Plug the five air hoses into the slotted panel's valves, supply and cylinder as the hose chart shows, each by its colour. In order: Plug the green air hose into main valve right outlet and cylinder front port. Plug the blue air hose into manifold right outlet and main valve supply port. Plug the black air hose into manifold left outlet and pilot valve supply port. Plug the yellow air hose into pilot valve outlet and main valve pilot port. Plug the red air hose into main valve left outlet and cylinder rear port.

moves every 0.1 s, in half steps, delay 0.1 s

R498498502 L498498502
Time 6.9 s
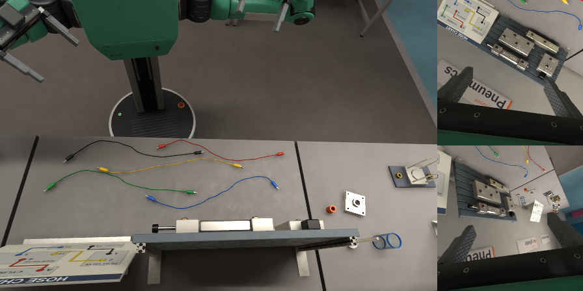C563 R425616357573561471542493590110e319646364 L541608400476560424593538501110e602645479

B501503499
B504511495
B508522490
B512532485
B515542481
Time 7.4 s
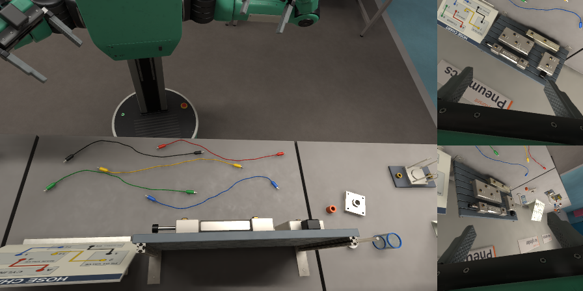C563 R428616357573561469544492590110e322646365 L545608397475560424593537499110e607645476

B518549477
B521556474
B523559472
B523561471
B523561471
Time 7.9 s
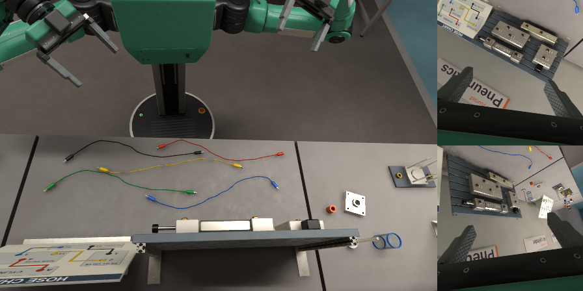C563 R449616354570561463552493585110e342646372 L569608383468560427592538491110e635645458

B522559472
B521555474
B519549477
B516541481
B512532485
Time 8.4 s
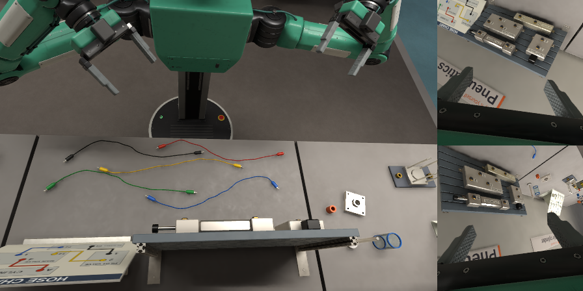C563 R469616350565562456560493580110e364646378 L591608367461560431591538482110e665645434

B508523489
B504511495
hold
hold
R496500502
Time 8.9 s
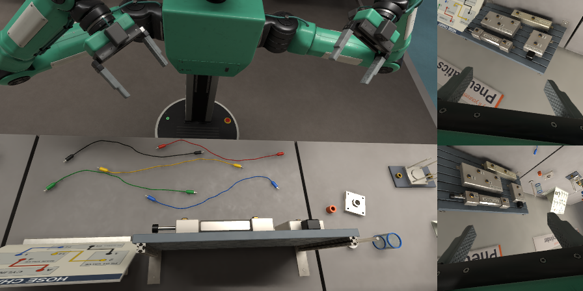C563 R474616349564561454562493578110e372646380 L596608363459560432590538479110e674645425

hold
hold
hold
hold
hold
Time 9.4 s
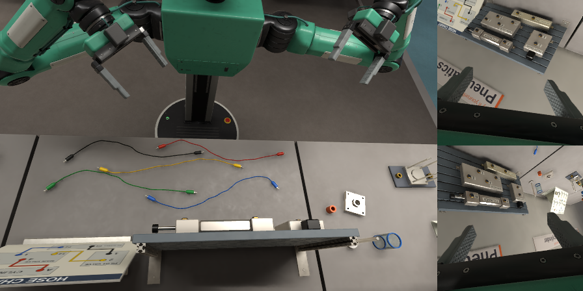C563 R474616348564561454562493578110e372646380 L596608363459560432590538479110e674645425

L498498502
L498498494500498502500
L497498484498494506500
L495496472496492510500e500502498
L493494462495490514500e498500494
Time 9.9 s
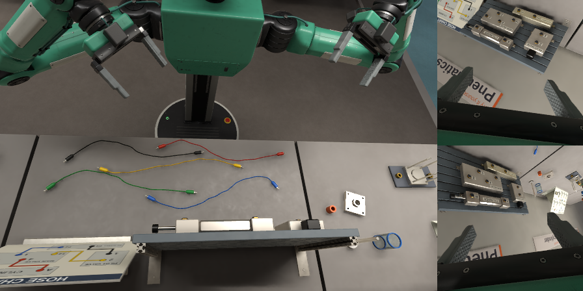C563 R474616348564561454562493578110e372646380 L596608360459559430590541482110e674645424

L492494452495486518500e496500488
L490494440493484520500e498502488
L489494430491482522500e495500482
L489496424489480526500e495502484
L487498418487480528500e495500484
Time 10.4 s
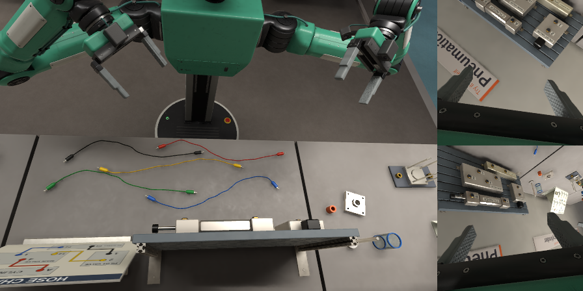C563 R474616348564561454562493578110e372646380 L593607344460547421582556491110e673645422

L485500416485482531500e493502480
L479502415483486531500e493502478
L475508415481490531500e493506478
L467512417479494531500e493502478
L457520425479500531500e493504476
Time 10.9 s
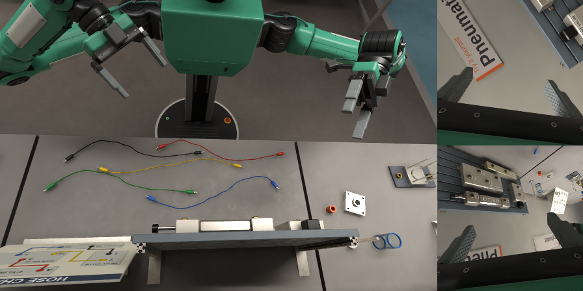C563 R474616348564561454562493578110e372646380 L587608320461524411564576492110e672646416

L448528438479506529500e489504472
L434540450481514527500e489506470
L417544465481526523500e487504466
L393536482479538517500e480500453
L364514503474550509500e469498431
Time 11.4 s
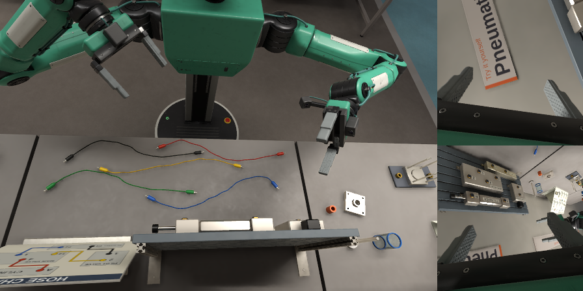C563 R474616348564561454562493578110e372646380 L569618306446497416541587471110e669647409

L333492526470562501500e457494410
L318484549466568495500
L316494571466572489500e430480394
L325516588469572481500e424474401
L338544604473574471500e417474405
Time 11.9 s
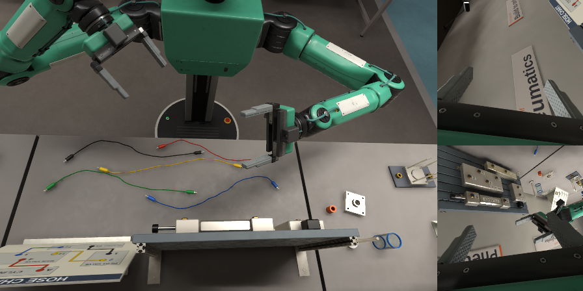C563 R473616348564561454562493578110e372646380 L524618317408482465512572431110e657644386

L356568611475574463500e411474411
L376594613478572455500e403470417
L400612608480568449500e399468426
L427624595480562443500e400470436
L453632582478556437500e398472444
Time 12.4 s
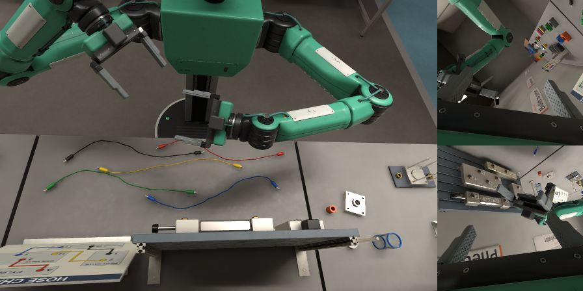C563 R473616348564561454562493578110e372646380 L490642346407519531485557419110e633637363

L474634563478548433500e398474452
L496628544475542429500e398472460
L511620526473536429500e399472468
L522604509471530431500e405474475
L532590495469524431500e403480479
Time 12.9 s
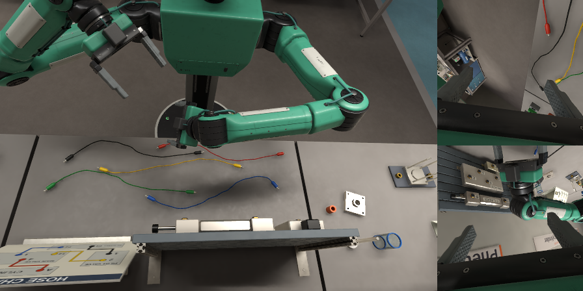C563 R473616348564561454562493578110e372646380 L487677358456575549484548414110e606629351

L535570481468518435500e411476487
L535554473468516441500e416480491
L533538469468512445500e422484495
L529526467466508451500e428486499
L525514467468506457500e436490500
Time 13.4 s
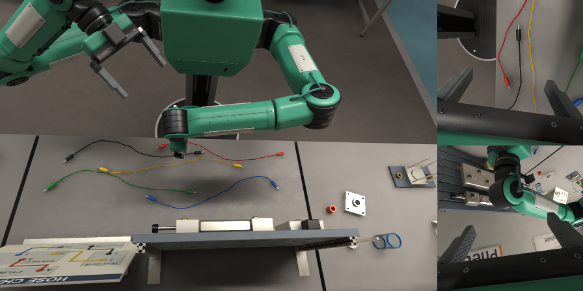C563 R473616348564561454562493578110e372646380 L495693352511596526492527404110e583624348

L521506469471504463500e444492502
L515498473475504471500e452492504
L513496480479502475500e460494503
L509494486483502481500e468496503
L506494490488502486500e478498503
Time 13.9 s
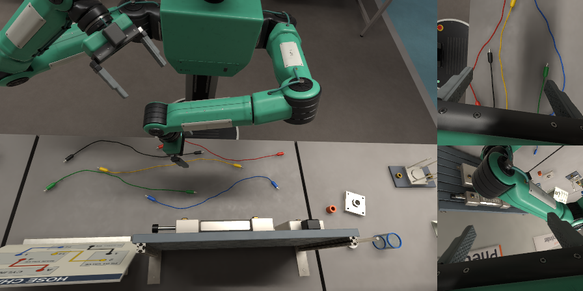C563 R473616348565561454562493578110e372646380 L499694344540592502494505400110e569621349

L504496494492500492500e486502501
hold
hold
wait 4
L504496504
hold
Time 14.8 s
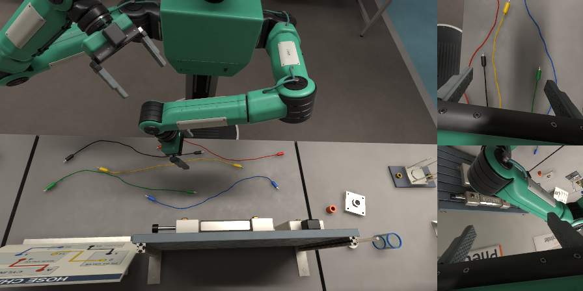C563 R473616348565561454562493578110e372646380 L500694342544590497494500400110e566621349

hold
L502498504
hold
R502498502500500500460 L502498502500500500460
R494500502500500502460 L502496500500500500460
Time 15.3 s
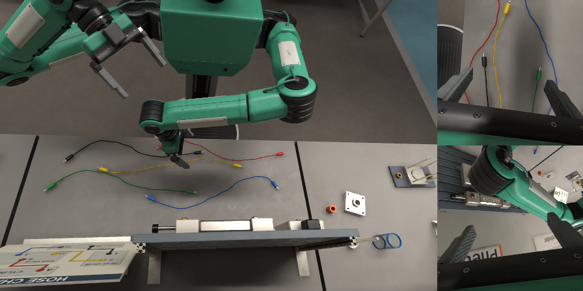C563 R473616348565561454562493578110e372646380 L500694343544590497493500400110e566620349

R484502501500498502460 L502494498498500500460e494488504
R466514495498494508460 L502492494498500500460e492476508
R448528490499488514462 L502492490500500500462e490476508
R439546486499482520500 L501498486
R443560486499478526500 L501504482
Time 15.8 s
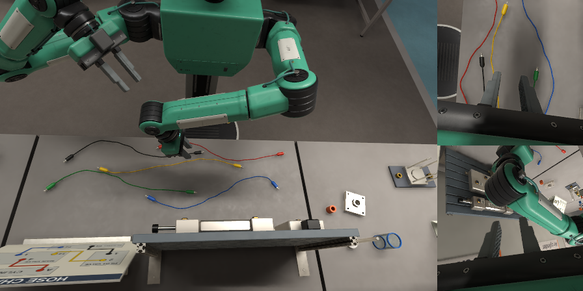C563 R464621347563566458557497582028e368649385 L500693340545589497494500400028e565616351

R445566484497476530500 L503510480
R445566482497478530500 L503512482
R443566484497478530500 L503514486
R443564486497476528500 L504514488
R443566484497476528500 L503516486
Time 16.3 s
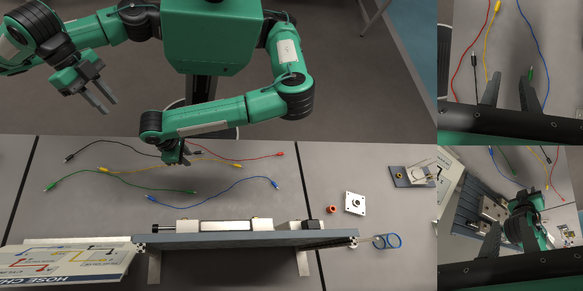C563 R448639342551580469537512592028e362655396 L500696335544590497494500400028e565618350

R443566482497476530500 L501516484
R443566482497476530500 L501514484
R443564482497476530500 L503514486500502500500
R441564484497478530500 L503514486
R441564484497478530500 L503514486
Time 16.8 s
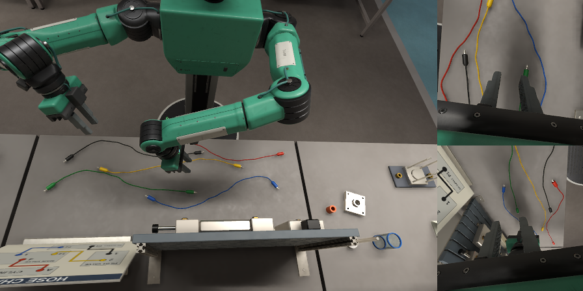C563 R432658337534591477510520597028e359658403 L500701331544590497493501400028e564622349

R441564482497476530500 L503516486
R443564480497476530500 L503516486
R443562480497476528500 L503514486
R441562482497476528500 L501514486
R441562482497478530500 L501516486
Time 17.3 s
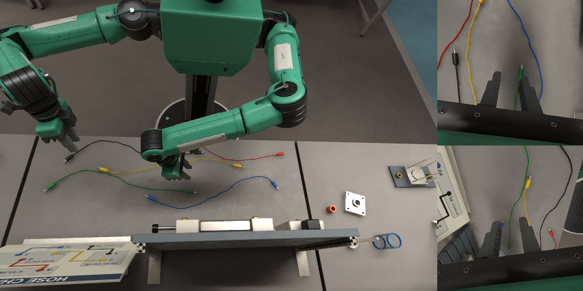C563 R415676332513597481483521596028e357660409 L500705326544590497493501400028e563625348

R441562480497478530500 L503516486
R443562478497476528500 L503516486
R443562480497476528500 L504516488
R441562480495476530500 L502516490
R441560480495476530500 L502516488
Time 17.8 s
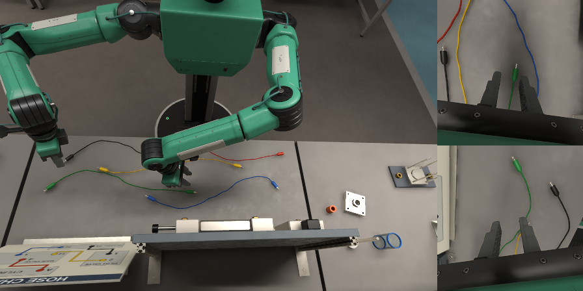C563 R399694326491597480457515589028e356661413 L501710322544590497493501400028e562629348

R443560480497478528500 L504516488
R445560478497478528500 L504518488
R449560480497478526500 L504518488
R457556484497482522500 L502516490
R472542489497488514500 L502510494
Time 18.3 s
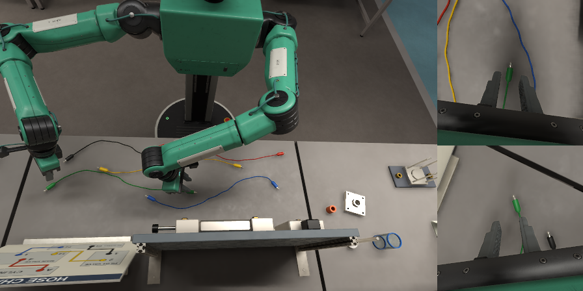C563 R383711320472592474436503577028e355662416 L501715318544590497493501400028e560632347

R484528495498494508500 L502506498
R494512500
R500502502
hold
hold
hold
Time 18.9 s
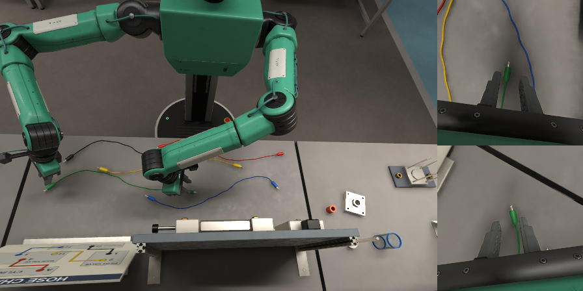C563 R379717319468590472433500575028e355663417 L501716317544590497493500400028e560634347

hold
R504494502
R504494504
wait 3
R500504500500498500500 L504506502
R498512500500496500500 L506514502
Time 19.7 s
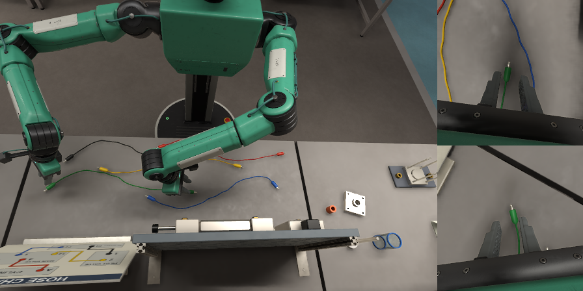C563 R380716319468590472433500575028e355663417 L501716317544590497493500400028e560634347

R494524498498494500500 L508526504
R492532498498492502500 L510534504
R492542498500492502500 L510542504
R492546498500492500500 L510548504
R496542498 L506544502
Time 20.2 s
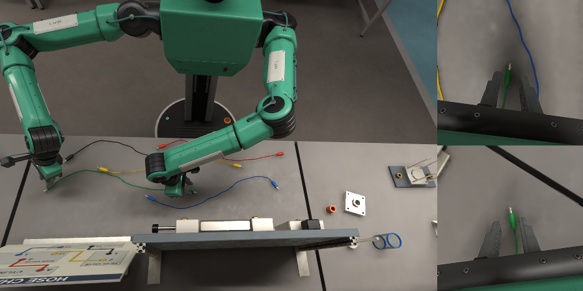C563 R377724318469590470429499571028e355664418 L502724318544590497493500400028e560638347

R498534500 L504536502
R502526502 L502526502
R502518504 L502518502
R500510502 L502512502
R500504502 L502506502
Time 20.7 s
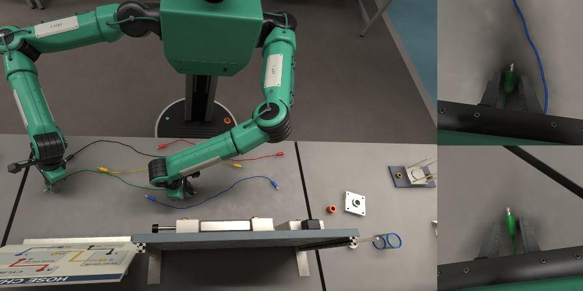C563 R377734318470590469428500569028e356666418 L503734318544590497493501400028e559644346

hold
R502500502500498500500
hold
hold
R502500500500500500472 L502506502500500500472
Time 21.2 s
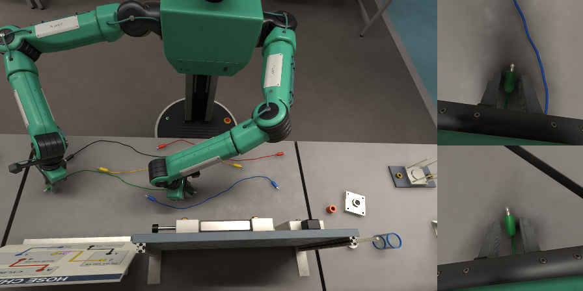C563 R377734318470590468427500568028e356667418 L503734318544590497493500400028e559644346

hold
R502500500
hold
hold
hold
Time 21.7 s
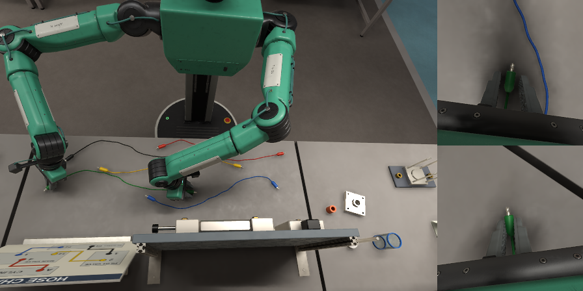C563 R376734318470590469427499568013e356667418 L503734318545589497493500400019e559645346

hold
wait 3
R504494500 L502502502
R504482500 L502496502
R506460500500498500500 L500480502500504500500
R508434502500494500500 L498458502500508500500
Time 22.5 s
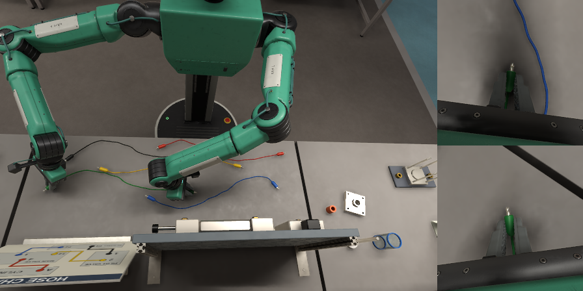C563 R377732318470590469427500568013e355666418 L503734317545589497493500400013e559644346

R516412503500488500500 L494440502500514500500
R522396501500486500500 L494432500500522500500
R540404499500484500500 L496430500500526500500e504448506
R566420494500484502500 L498430498500528502500
R586438493500484502500e514514453 L504430498500528502500
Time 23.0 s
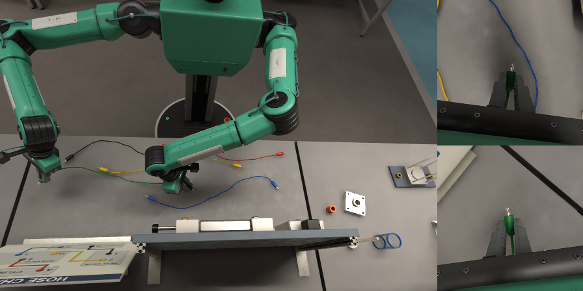C563 R384709317474590465419500559013e354661419 L501717317543589489474500403013e561633347

R600448490500482500500 L516432499500528500500
R606454490500482500500 L530434501500528500500
R608458490500484500500 L540438503500528500500
R610462488500484500500 L546442502500530500500
R612474488500482500500 L548446502500530500500
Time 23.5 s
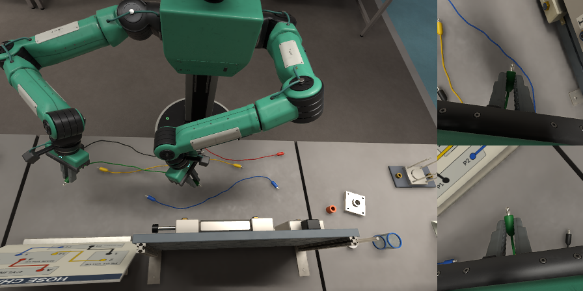C563 R411696314480590462411500546013e360666403 L508700317538590477449500414013e571620349

R614486490498482500500 L550446502500528500500
R614492490498482500500 L548446502502528500500
R616496490500482500500 L548446504502528500500
R616498490500482500500 L548448504500528500500
R616498490500482500500 L548446502500530500500
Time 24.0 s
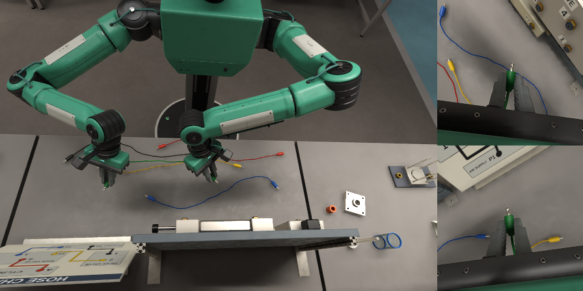C563 R442694310486590459405499530013e374673382 L520686317530590468428500431013e590609354

R616496490500482500500e569500429 L548446502500530500500
R616492490500484500500e570486431 L550446504500528500500
R614486490498484498500e572486437 L548446504500528500500
R614484490500482498500e576476439 L548446504500528500500
R614482490500482500500e578466441 L548446502500528500500
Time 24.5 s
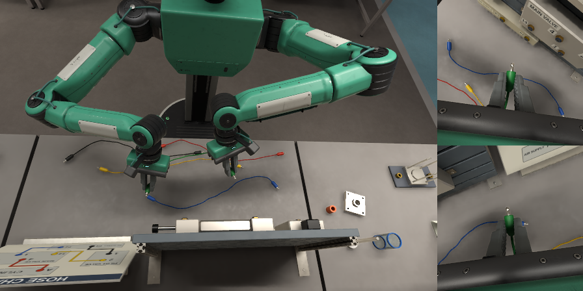C563 R473692306493590457401500515013e393672363 L533672317520590461411500454013e609603362

R610480488500482500500 L546452496500528500500
R602484486500484500500 L543460484500528500500
R583494475500486498500 L533476473500522500500
R556504456498488498500 L519494463500516498500
R530510453498492500500 L507504466500510498500e502510494
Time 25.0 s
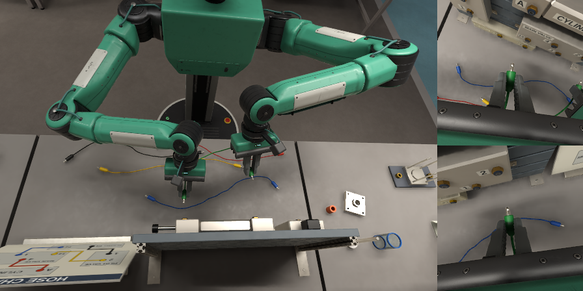C563 R499689300500590457400500500013e414666350 L544662312510590458403499476013e624603370

R511510464498496500500 L501506476e498506494
R501506480 L500502488498502500500
R498502494500498498500
hold
R498498502500500500500
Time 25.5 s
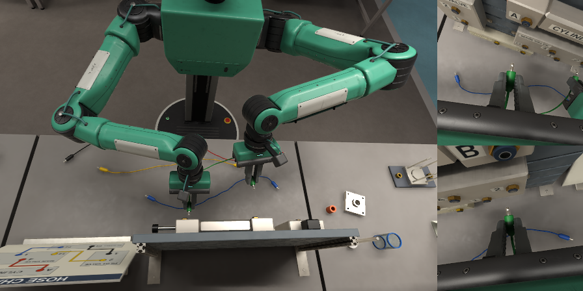C563 R501692292502590457400500496013e418666348 L544663307509590457402500480013e625604369

R500498502
hold
hold
R498498502 L498498502
hold
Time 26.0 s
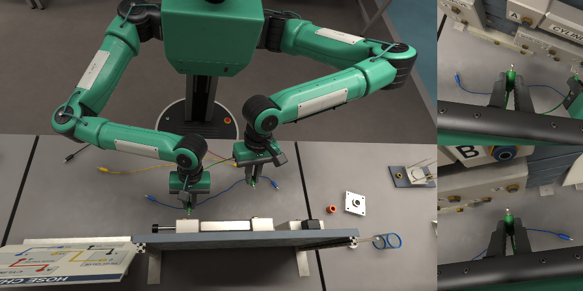C563 R502692292501590457400500497013e418666348 L544663307509590457402500480013e625604369

L498498502
hold
hold
R492500500
R486500499502500500500
R486500493
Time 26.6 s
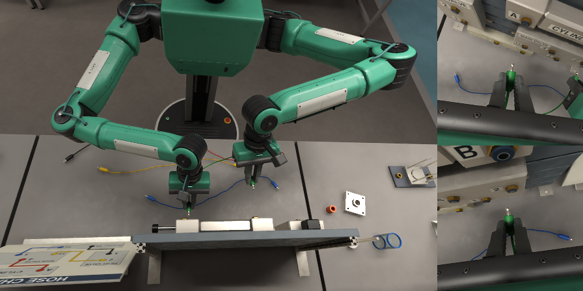C563 R501692292501590457400500497013e417666349 L544663307509590457402500480013e624604369

R490500488
R493500486500502502500
R497498486
R502496488 L500498502
R502496488
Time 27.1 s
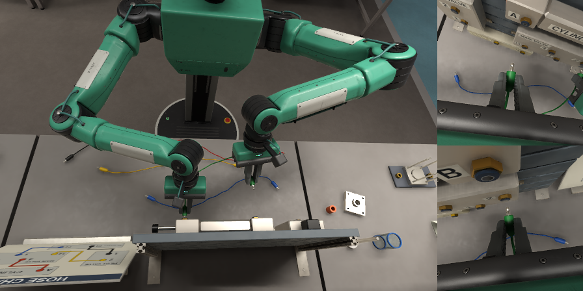C563 R498692289500591458400499497013e417665349 L544663307509590457402500480013e624604369

R501498484
R501498480
R501498478496498500500
R501500472492500498500
R501500468490500498500
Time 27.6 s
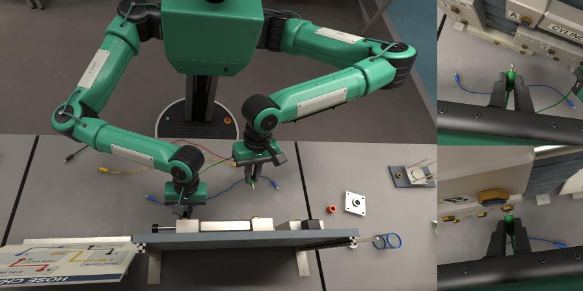C563 R499692285500591458400499497013e419665348 L544663307509590457402500480013e624604369

R501500462488500498500
R501500464
R501500462
R501500462488500498500
Re504508500
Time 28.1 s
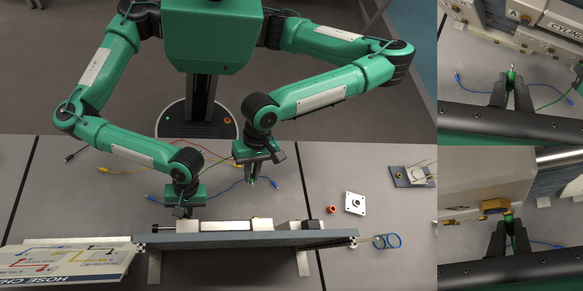C563 R499692283500590457400499497013e420665348 L544662308509590456402500480013e624605369

hold
R501500468
R501500480492502498500
R500500492496502498500
R500498504498500498500
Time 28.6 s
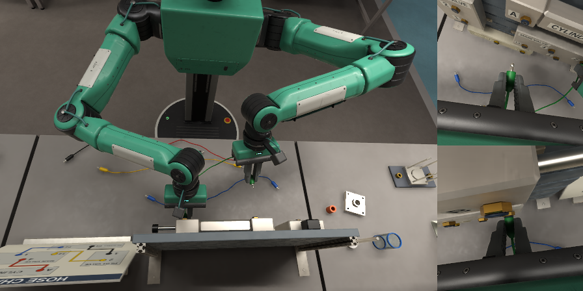C563 R499692283500590457400498497013e420665348 L544663308509590457402500480013e624605369

R501498514502500498500
R501498516
hold
hold
hold
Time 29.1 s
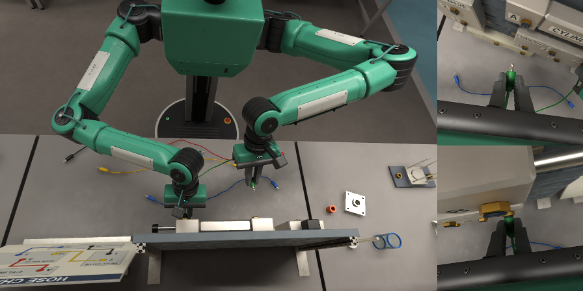C563 R499692283501590456400499497013e419665348 L544664306509590457402500480013e625604369

hold
hold
hold
R501498514504500502515
R500496512
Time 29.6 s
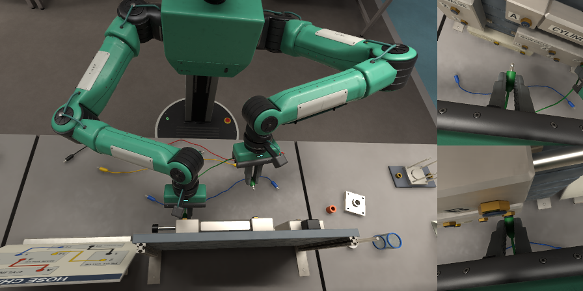C563 R499692283501590456400499497013e418665348 L544663307509590457402500480013e625604369

R499490518504500500500
R499482520
R497472530502502500500
R493460540500504500500 L498500500
R478458543500506500500 L490498500
